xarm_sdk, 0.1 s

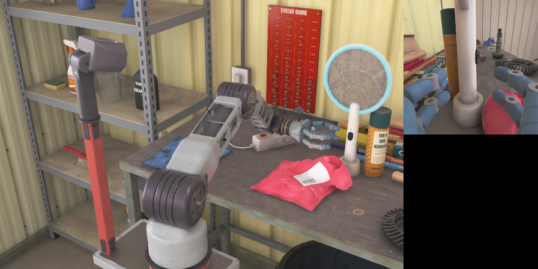R 977 -116 119, 2 -100 0, -100 -2 1, 62, tips 18 -39 146, 18 39 147, -18 39 147, -18 -39 147. Base. Camera -526 -672 892, 72 54 -44, 58 -81 -3
arm.set_servo_cartesian([976.6, -115.8, 118.6, 118.4, -89.6, -27.4])
arm.set_gripper_position(420)
arm.move_thumb(18.4, -39.3, 146.4)
arm.move_index(18.4, 39.1, 146.5)
arm.move_middle(-18.4, 39.1, 146.5)
arm.move_ring(-18.4, -39.1, 146.5)
base.move(0.0, 0.0, 0.0)

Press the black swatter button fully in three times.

arm.set_servo_cartesian([979.2, -126.3, 121.6, 126.5, -89.6, -35.5])
arm.set_gripper_position(363)
arm.move_thumb(18.4, -34.3, 146.4)
arm.move_index(18.4, 34.1, 146.5)
arm.move_middle(-18.4, 34.1, 146.5)
arm.move_ring(-18.4, -34.1, 146.5)
base.move(0.0, -0.1, 0.0)
